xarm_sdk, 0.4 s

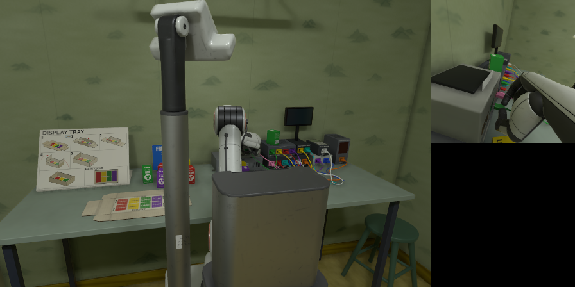R 761 -314 934, 42 -22 -88, -9 -98 20, 0, tips 24 52 154, 26 80 157, 9 65 89, -15 61 79, -32 59 72. Base. Camera -557 189 1391, 94 -22 -27, -22 -98 1
arm.set_servo_cartesian([760.8, -313.9, 933.7, 167.3, -25.6, 0.4])
arm.set_gripper_position(0)
arm.move_thumb(24.3, 51.6, 154.2)
arm.move_index(25.8, 79.8, 156.7)
arm.move_middle(9.3, 64.5, 88.8)
arm.move_ring(-14.8, 61.1, 79.2)
arm.move_little(-31.6, 59.4, 71.8)
base.move(0.0, 0.0, 0.0)

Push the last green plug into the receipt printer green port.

arm.set_servo_cartesian([763.5, -313.8, 933.3, 167.3, -25.6, 0.5])
arm.move_thumb(28.3, 75.1, 141.1)
arm.move_index(30.8, 57.8, 142.7)
arm.move_middle(9.3, 64.5, 88.1)
arm.move_ring(-15.1, 61.1, 78.9)
arm.move_little(-30.9, 59.4, 71.9)
